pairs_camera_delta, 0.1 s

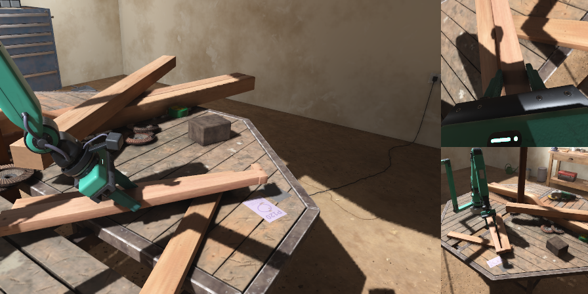R -187 104 707, 56 57 60, 30 54 -79, 47. Camera 469, 5 -91 -42

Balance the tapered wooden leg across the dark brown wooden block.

position x=+30 y=-50 z=-14 rotation rx=+0.8 ry=+1.3 rz=-1.5 grip=-10
